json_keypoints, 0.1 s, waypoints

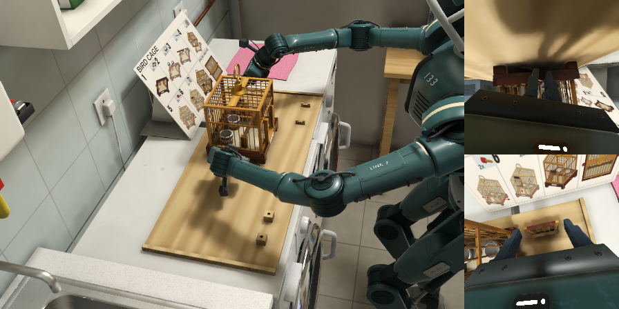R 696 -186 959, 64 0 -77, 1 -100 1, 84. L 636 108 895, 18 -77 -62, 96 1 28, 13. Base. Camera 220 1127 1852, 29 -70 -65, -95 -30 -9
{"right": {"points": [618.7, -186.7, 1050.6, 695.1, -134.3, 958.3, 696.3, -238.5, 958.9]}, "left": {"points": [613.6, 200.3, 968.7, 651.4, 108.4, 899.4, 620.1, 108.1, 890.4]}, "base": [0.0, 0.0, 0.000]}

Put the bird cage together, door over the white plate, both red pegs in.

{"right": {"points": [619.7, -186.4, 1046.9, 696.2, -133.9, 954.6, 697.4, -238.1, 955.2]}, "left": {"points": [614.5, 189.3, 968.3, 649.8, 97.2, 898.7, 623.3, 97.2, 890.8]}, "base": [0.2, -0.6, 0.001]}
